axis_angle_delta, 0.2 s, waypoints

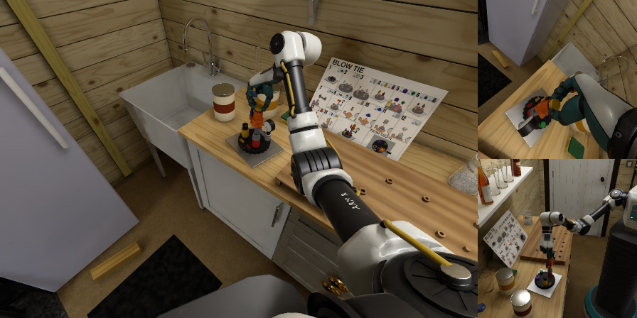R 611 -313 1136, 0 0 -100, 79 62 0, 21, tips 16 27 125, 24 62 126, 6 64 125, -9 40 59, -21 40 53. Base. Head -21 48. Camera 67 -33 1548, 62 -24 -75, -36 -93 0

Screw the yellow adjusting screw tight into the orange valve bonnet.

position: 0.0 0.1 -0.1; rotation: 0.00 0.00 -1.00 27.1; gripper: 0.6; thumb: 0.1 1.3 -0.3; index: -0.1 -0.7 -0.3; middle: 0.0 -0.8 -0.3; ring: 0.0 0.1 -0.2; little: 0.0 0.1 -0.1
base: 0.0 0.0 0.0
